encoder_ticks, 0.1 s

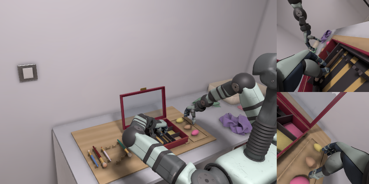R joints 145 -10 -14 107 -10 -3 13, 567 -242 929, -1 0 -100, 98 -18 0, 72, tips 13 -3 105, 18 81 105, 3 81 105, -10 83 102. L joints 100 21 63 73 8 -38 -97, 559 -43 890, 3 -36 -93, 0 93 -36, 1, tips 13 -30 105, 13 -50 105, 6 -37 55, -8 -35 49. Torso joints 653. Base. Camera -226 695 1670, 74 -51 -45, -53 -84 8
3696,1937,1887,3264,1931,2019,2199,72,13,-3,105,18,81,105,3,81,105,-10,83,102,3184,2283,2765,2881,2145,1620,942,1,13,-30,105,13,-50,105,6,-37,55,-8,-35,49,653,0,0,2048

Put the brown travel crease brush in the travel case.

3696,1937,1887,3264,1931,2019,2199,72,13,-3,104,18,82,105,3,81,105,-10,82,102,3183,2284,2764,2880,2144,1619,942,4,13,-27,105,12,-52,105,6,-37,55,-8,-35,49,653,0,0,2048
